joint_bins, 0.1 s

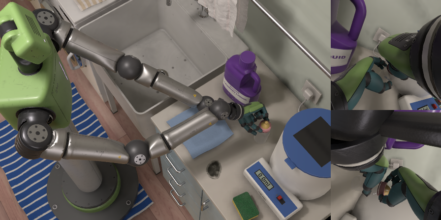R joints 61 4 -39 47 12 -43 -36, 841 -115 977, 60 -48 -64, 62 79 -1, 25, tips 14 18 124, 16 71 125, 6 45 63, -10 43 56, -22 42 51. L joints 62 -17 -46 14 -59 -10 174, 823 -120 939, 53 -78 -33, -83 -56 0, 51, tips 15 -28 124, 24 -95 125, 6 -94 125, -10 -40 66, -22 -39 59. Camera 491 -801 2510, -1 45 -89, 100 -7 -5

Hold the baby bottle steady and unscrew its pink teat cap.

128 128 128 128 128 128 128 25 129 128 128 128 128 128 128 128 128 128 128 128 128 128 128 128 128 128 128 127 128 128 128 128 127 128 128 128 128 128 128 128 128 128 128 128 128 128
